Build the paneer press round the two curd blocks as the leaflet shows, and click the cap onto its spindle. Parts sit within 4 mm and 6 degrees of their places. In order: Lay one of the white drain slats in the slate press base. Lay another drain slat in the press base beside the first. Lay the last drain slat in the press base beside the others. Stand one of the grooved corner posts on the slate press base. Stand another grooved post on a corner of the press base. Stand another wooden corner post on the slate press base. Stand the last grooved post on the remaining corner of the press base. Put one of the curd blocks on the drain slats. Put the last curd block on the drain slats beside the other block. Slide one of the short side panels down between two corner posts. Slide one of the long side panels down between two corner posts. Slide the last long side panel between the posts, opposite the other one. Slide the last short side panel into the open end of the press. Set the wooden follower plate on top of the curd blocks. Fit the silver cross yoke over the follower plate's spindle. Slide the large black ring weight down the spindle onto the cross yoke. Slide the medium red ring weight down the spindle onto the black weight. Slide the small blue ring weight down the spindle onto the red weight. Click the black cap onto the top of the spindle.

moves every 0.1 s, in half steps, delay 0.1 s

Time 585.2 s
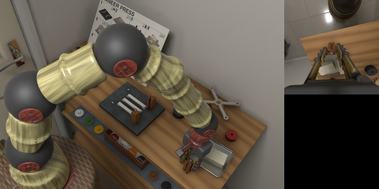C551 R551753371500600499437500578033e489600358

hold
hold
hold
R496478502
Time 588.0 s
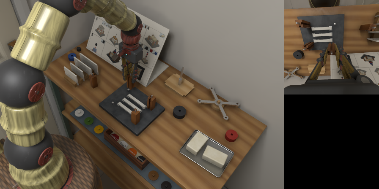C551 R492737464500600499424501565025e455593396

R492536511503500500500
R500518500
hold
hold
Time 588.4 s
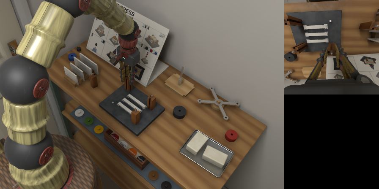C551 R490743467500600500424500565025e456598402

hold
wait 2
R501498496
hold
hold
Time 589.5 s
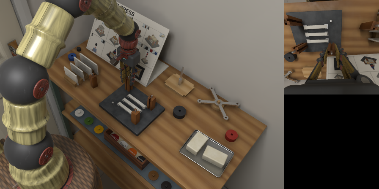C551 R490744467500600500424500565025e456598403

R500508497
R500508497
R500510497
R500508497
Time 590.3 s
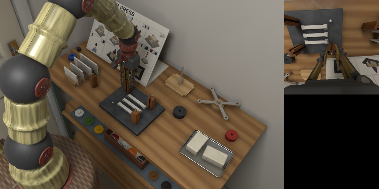C551 R490748466500600500424500565025e457600404

R500496497
hold
hold
hold
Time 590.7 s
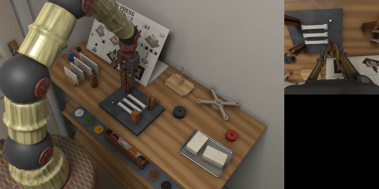C551 R490748466500600500424500565025e457600404

R500496497500500500511
hold
hold
hold
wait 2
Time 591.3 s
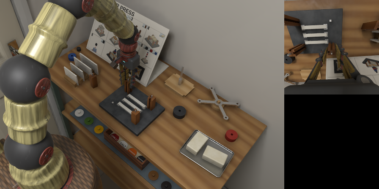C551 R490748467500600500424500565034e457600404

hold
hold
R500482497
R500464497
R497448498
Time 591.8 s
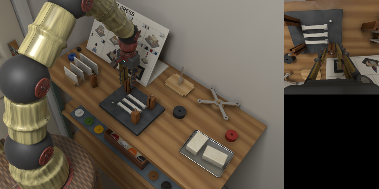C551 R490746467500600500424500565036e457600404

R488446499500496500509
R468448506500478500500
R449454512499458502500
R437462515499444502500
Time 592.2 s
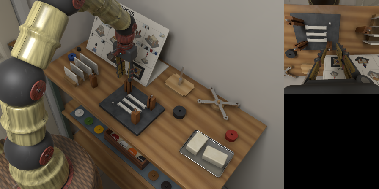C551 R486736468500600500418500558040e453594399

R435472514500436500500
R436482513500432500500
R439484512502432501500
R439490512500432503500
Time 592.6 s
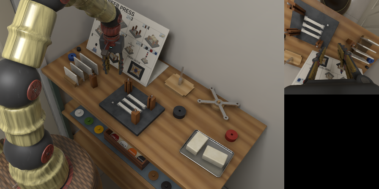C551 R473731471501600499401501516045e446591398

R439492512500432503500
R436498513500432500500
R435502514500434500500
R432510515502438501500
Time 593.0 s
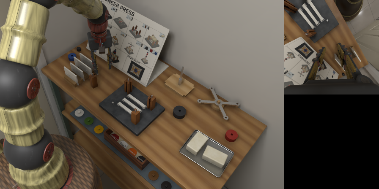C551 R460731475501600499405501468045e440591399

R435516514500446503500
R454522508500468503500
R475520504500488500500
R491512498502498501500
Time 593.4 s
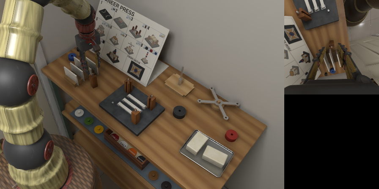C551 R448735478500600499420500440045e435592402

hold
hold
hold
R501514498
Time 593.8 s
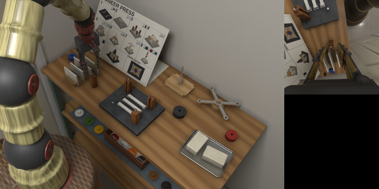C551 R448736478500600500420500440045e435593403

R502536501
R502554501
R502560501500502500500
R501552498
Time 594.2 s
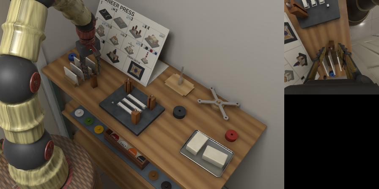C551 R448745478500600499420499440045e436597407

R501540496501500498472
R501522496
R499512494
hold
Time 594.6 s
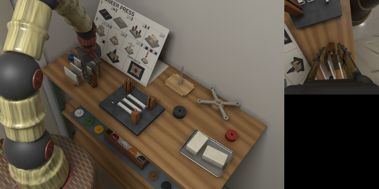C551 R448753478500600499420500440042e436602412

R500498497
hold
hold
hold
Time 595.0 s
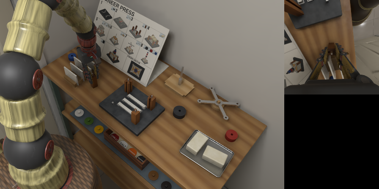C551 R448753478501600499420500440025e437602413

hold
R504484495500500500490
R507470490500504500500
R519458474500520500500
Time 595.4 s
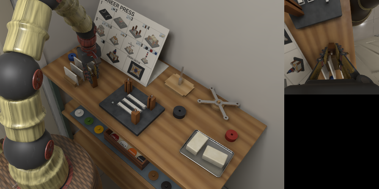C551 R449752478501600499420500440025e437602412

R530460455500542500500
R539466447500558500500
R541472448500568500500
R538478451498570499500
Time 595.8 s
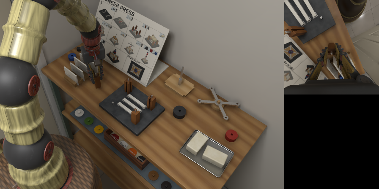C551 R455745470500600500405500468025e438596404

R537480453498572499500
R535482452498572499500
R535484452500572500500
R539486447500570500500
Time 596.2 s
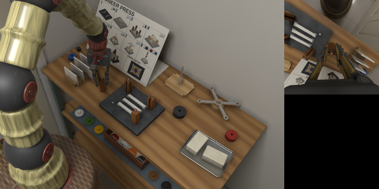C551 R462741461500600500402500519025e441592397

R542490446500568500500
R542496446498560499500
R539504450498546499500
R526512465498524499500
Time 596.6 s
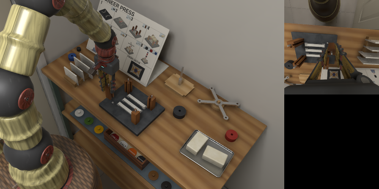C551 R471740450500600500420500560025e444589390

R511518481500508500500
hold
hold
R500496497
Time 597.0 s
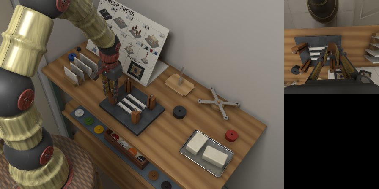C551 R473744447500600500424500565025e446590390

hold
hold
hold
R500500497
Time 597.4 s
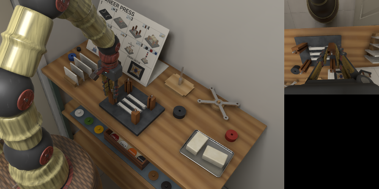C551 R473744447500600500424500565025e446590390

R500504497
R498508496
R498508496
R500508497
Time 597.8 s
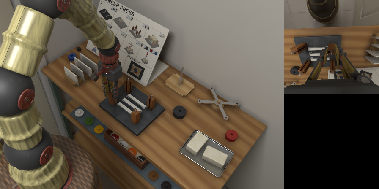C551 R473745447500600500424500565025e447590391

R500510497
R500510497
R500510497
R500506497
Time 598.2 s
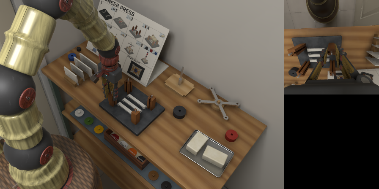C551 R473748447500600500424500565025e447592392

hold
hold
R500496497
hold
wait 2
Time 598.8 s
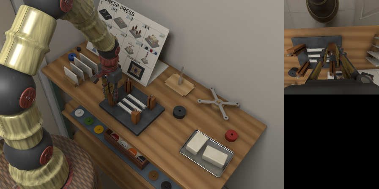C551 R473748447500600500424500565025e447592393

R500498497500500500511
hold
hold
hold
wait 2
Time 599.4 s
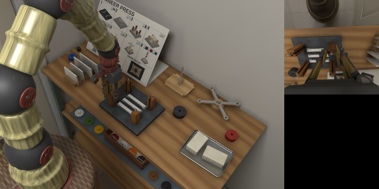C551 R473748447500600500424500565033e448592393

hold
hold
R500478497
R501460496
R506446495
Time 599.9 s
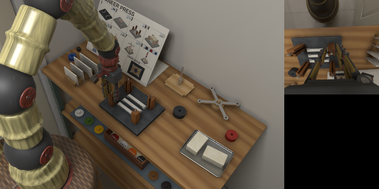C551 R473747447500600500424500565036e447592392

R517446487500500500540
R543454475500500500540
R570468462500500500540
R591484450499500502540
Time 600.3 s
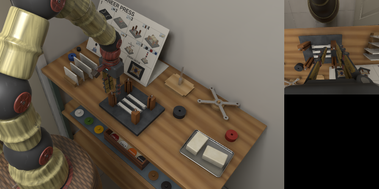C551 R477737445500600500424500565036e446587385

R601492447500504500540
R598498448498516499540
R588502451500528497540
R578504455500536497540
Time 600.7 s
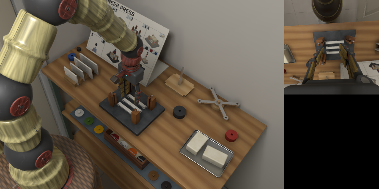C551 R496736435499600500427499568064e453587381

R570504459498540499537
R563504465498542499500
R559506467498542499500
R555506469500540497500
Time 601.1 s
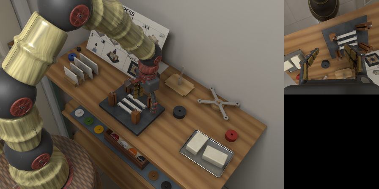C551 R510737427499600500448499585100e461588379

R554504470500540497500
R551506471498540499500
R550508469498540499500
R551506471500540497500
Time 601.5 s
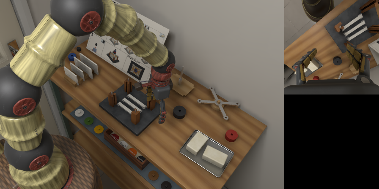C551 R521739421499600500475500597110e467590378

R548506471500540497500
R548506471498540499500
R548508471500540500500
R550510472500540500500
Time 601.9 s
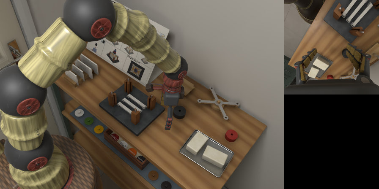C551 R532740415500600500503500600110e473593376

R550508472500540497500
R552510469500540497500
R555510469500540497500
R558512468500540500500
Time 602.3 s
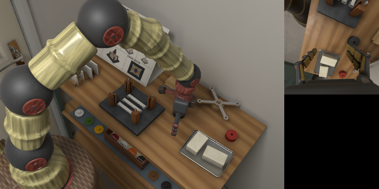C551 R543743410500600500532500595110e480596375

R562514466500538500500
R566518464500536500500
R566522461500532497500
R552522469500520497500
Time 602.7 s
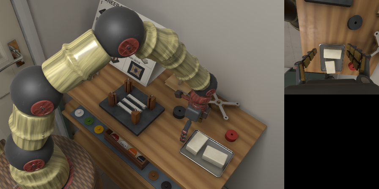C551 R556747403499600500557500582110e489602373

R535520479
R514510491
hold
hold
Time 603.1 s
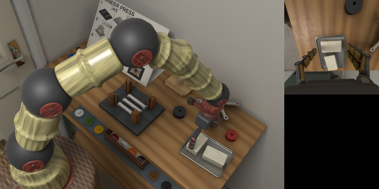C551 R564752398499600500564500577110e495606372

hold
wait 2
R497496500
R496496502
hold
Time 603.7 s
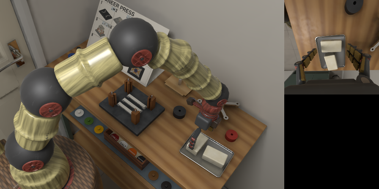C551 R564751398500600500564500577110e495606372

hold
hold
R496516499
R496534499500498500500
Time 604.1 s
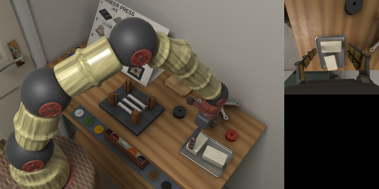C551 R564751398500600500564500577110e495606372

R496546499
R497542500500498500475
R497532500
R496518499
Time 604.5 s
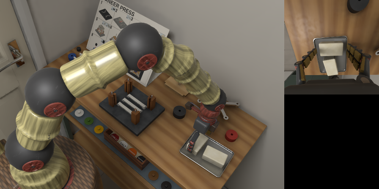C551 R564760398500600500563500578110e499611373

hold
hold
hold
hold
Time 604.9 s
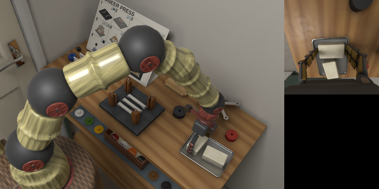C551 R564763398500600500563500578096e500613374

hold
hold
R497482500500500500494
R496466502
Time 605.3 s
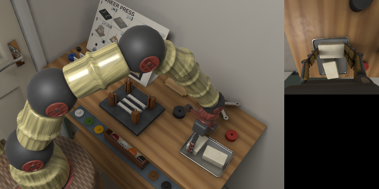C551 R564762398500600500563500578089e500613374

R485446511
R465436521
R441434536
R426440547
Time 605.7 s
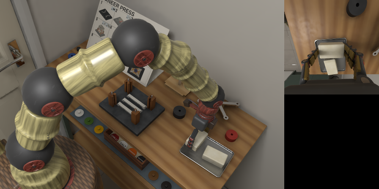C551 R561754400500600500563500578089e494607373

R415448552499502502500
R413454555
R411458557502502501500
R410462558502502501500
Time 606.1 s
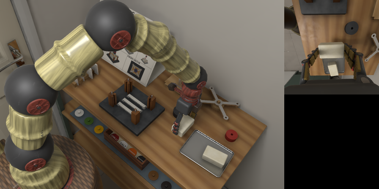C551 R545743411501600499563500577088e481597376

R409466557
R407468559500502503500
R407472559500502503500
R407474559
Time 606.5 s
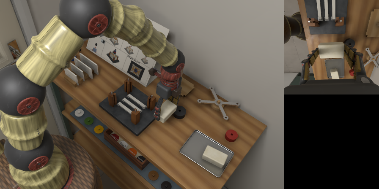C551 R527737423501600500564500577088e469591378

R409478557500502503500
R411482557502502501500
R423490548
R437498538
